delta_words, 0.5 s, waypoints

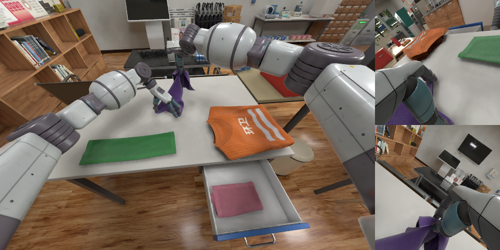R -46 359 765, -5 98 17, -26 -17 95, 1, tips 21 46 154, 29 68 155, 5 67 155. L -132 529 570, 2 100 -1, -95 2 31, 118, tips 22 10 151, 30 -128 154, 5 -130 154. Base. Head -6 49. Camera 1349, 0 75 66, 100 0 0

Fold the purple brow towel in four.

R away 1 tipaway 0 close 1t504531487i500482492m501488494 L left 2 down 3 near 4 cw 4 close 1t499499500i500498499m500500500 B499500500 E498503
